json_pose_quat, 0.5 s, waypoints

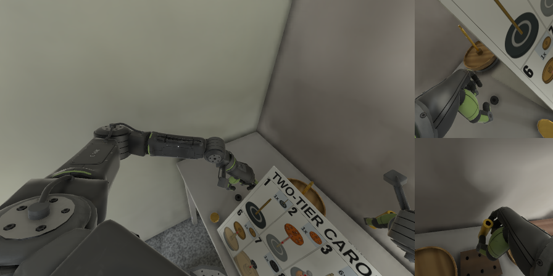R 455 -298 162, 34 15 -93, 41 -91 1, 8, tips 18 30 107, 18 62 109, 6 45 63, -10 43 56, -22 42 51. L 419 72 71, -8 -3 -100, -49 87 1, 26, tips 16 -19 106, 16 -75 108, 7 -44 74, -10 -40 66, -21 -39 59. Base. Camera 95 38 641, 63 34 -70, 48 -88 0
{"right": {"position": [0.455, -0.298, 0.162], "rotation": [0.036, -0.960, -0.207, -0.186], "gripper": 0.008, "thumb": [0.018, 0.030, 0.107], "index": [0.018, 0.062, 0.109], "middle": [0.006, 0.045, 0.063], "ring": [-0.010, 0.043, 0.056], "little": [-0.022, 0.042, 0.051]}, "left": {"position": [0.419, 0.072, 0.071], "rotation": [0.042, 0.252, -0.967, 0.006], "gripper": 0.026, "thumb": [0.016, -0.019, 0.106], "index": [0.016, -0.075, 0.108], "middle": [0.007, -0.044, 0.074], "ring": [-0.010, -0.040, 0.066], "little": [-0.021, -0.039, 0.059]}, "base": [0.000, 0.000, 0.000]}

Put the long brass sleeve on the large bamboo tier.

{"right": {"position": [0.467, -0.224, 0.218], "rotation": [0.088, -0.859, -0.475, -0.168], "gripper": 0.000, "thumb": [0.019, 0.042, 0.101], "index": [0.020, 0.049, 0.102], "ring": [-0.010, 0.044, 0.056], "little": [-0.021, 0.041, 0.051]}, "left": {"position": [0.418, 0.072, 0.071], "index": [0.016, -0.075, 0.107]}}
